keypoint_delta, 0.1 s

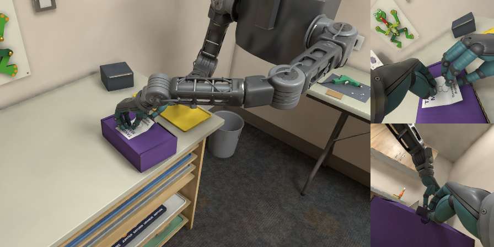R -86 661 869, -51 44 -74, -36 -89 -28, 9, tips 14 34 124, 21 58 125, 4 58 123, -12 59 121. L -132 667 831, -5 100 3, 88 5 -48, 6, tips 14 -37 124, 21 -58 125, 4 -58 125, -12 -59 122. Base. Camera 1577, 5 61 79, 100 -8 0

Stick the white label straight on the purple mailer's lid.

R508498508499496499502504501t501504500i500500500m500500500r500499500 L502511501494499502502499497t496499500i500500500m500500500 B500500500
